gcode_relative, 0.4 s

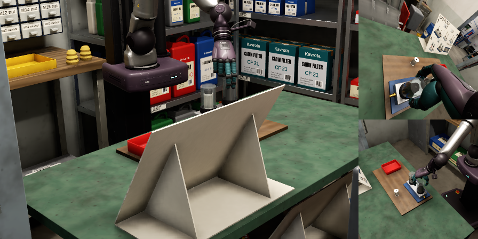R 540 75 138, -1 1 -100, 86 -51 -1, 57, tips 15 11 125, 24 83 126, 7 83 126, -10 40 66, -21 39 59. Base. Camera 1927 -962 629, -81 49 -34, 53 85 -3

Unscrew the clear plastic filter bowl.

G91 G1 X0.0 Y0.2 Z-0.1 A0.0 B-0.2 C-47.9 S56.7
